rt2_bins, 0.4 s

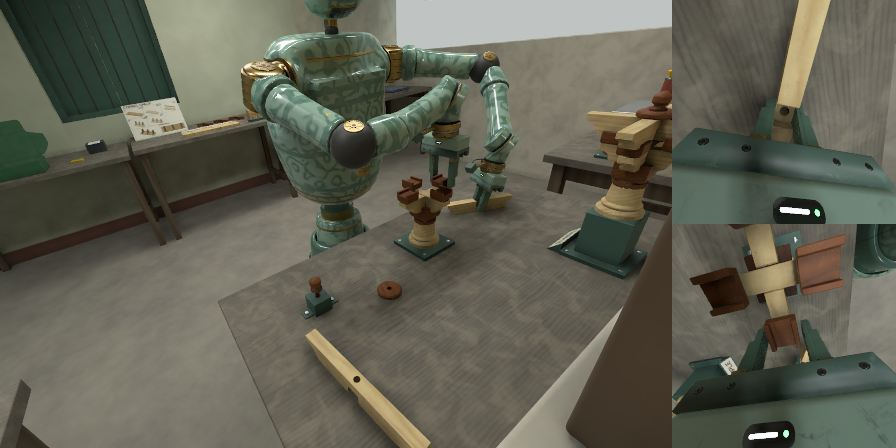R 402 37 176, 0 -1 -100, -99 17 0, 46. L 421 243 15, -13 -17 -98, -81 58 1, 24. Base. Camera 788 -667 510, -67 55 -50, 68 72 -11

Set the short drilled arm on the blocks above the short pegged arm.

0 124 100 162 130 128 109 148 112 109 170 128 128 106 254 128 128 128
